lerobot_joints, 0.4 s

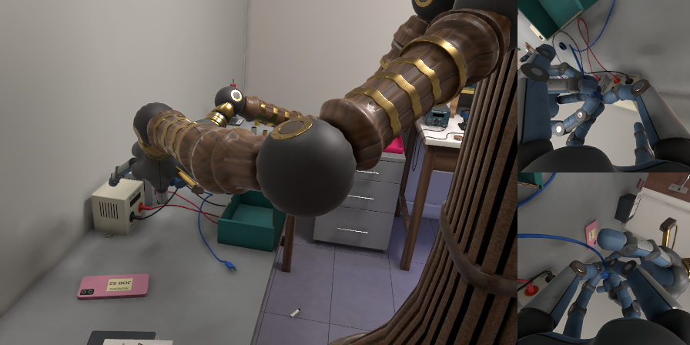R joints 44 22 -69 104 63 -65 -23, 660 90 983, 24 84 -48, 48 33 81, 11, tips 0 -8 178, 10 1 179, 2 22 179, -18 -1 177. L joints 58 71 -104 105 89 -42 -31, 691 104 982, 22 -65 -73, -23 69 -68, 5, tips 0 12 164, 116 0 177, -1 -13 163, -116 0 177. Torso joints 440. Base. Camera 329 1040 1465, 13 -90 -42, -98 -17 5
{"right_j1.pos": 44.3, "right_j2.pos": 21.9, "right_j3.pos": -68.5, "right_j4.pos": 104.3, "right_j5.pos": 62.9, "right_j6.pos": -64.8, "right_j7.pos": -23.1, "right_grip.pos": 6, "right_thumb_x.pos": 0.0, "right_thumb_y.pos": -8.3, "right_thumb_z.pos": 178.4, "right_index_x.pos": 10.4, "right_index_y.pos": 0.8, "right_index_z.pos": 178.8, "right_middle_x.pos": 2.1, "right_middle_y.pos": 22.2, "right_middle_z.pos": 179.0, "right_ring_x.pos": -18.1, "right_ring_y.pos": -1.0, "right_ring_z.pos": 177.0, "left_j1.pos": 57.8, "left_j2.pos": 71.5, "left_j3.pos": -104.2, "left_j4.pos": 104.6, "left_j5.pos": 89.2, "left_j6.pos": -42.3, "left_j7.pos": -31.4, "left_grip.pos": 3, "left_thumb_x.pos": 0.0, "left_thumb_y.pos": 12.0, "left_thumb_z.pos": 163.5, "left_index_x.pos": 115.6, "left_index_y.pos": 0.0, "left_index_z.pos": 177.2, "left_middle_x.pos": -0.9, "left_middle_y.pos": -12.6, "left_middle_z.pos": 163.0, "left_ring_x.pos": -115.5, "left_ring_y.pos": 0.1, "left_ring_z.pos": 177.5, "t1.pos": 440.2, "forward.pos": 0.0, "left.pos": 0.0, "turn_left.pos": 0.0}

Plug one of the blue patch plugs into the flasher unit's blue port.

{"right_j1.pos": 44.2, "right_j2.pos": 21.9, "right_j3.pos": -68.5, "right_j4.pos": 104.3, "right_j5.pos": 62.9, "right_j6.pos": -64.8, "right_j7.pos": -22.9, "right_grip.pos": 0, "right_thumb_x.pos": 0.0, "right_thumb_y.pos": 3.9, "right_thumb_z.pos": 171.4, "right_index_x.pos": -8.8, "right_index_y.pos": -0.4, "right_index_z.pos": 166.8, "right_middle_x.pos": 0.3, "right_middle_y.pos": 3.0, "right_middle_z.pos": 168.6, "right_ring_x.pos": -4.2, "right_ring_y.pos": 0.3, "right_ring_z.pos": 169.7, "left_j1.pos": 57.9, "left_j2.pos": 71.5, "left_j3.pos": -104.2, "left_j4.pos": 104.7, "left_j5.pos": 89.1, "left_j6.pos": -42.3, "left_j7.pos": -31.4, "left_grip.pos": 11, "left_thumb_x.pos": 0.0, "left_thumb_y.pos": 19.4, "left_thumb_z.pos": 163.5, "left_index_x.pos": 137.5, "left_index_y.pos": 0.0, "left_index_z.pos": 164.8, "left_middle_x.pos": 0.2, "left_middle_y.pos": -22.7, "left_middle_z.pos": 162.7, "left_ring_x.pos": -137.9, "left_ring_y.pos": 0.1, "left_ring_z.pos": 164.1, "t1.pos": 440.2, "forward.pos": 0.2, "left.pos": 0.0, "turn_left.pos": 0.0}
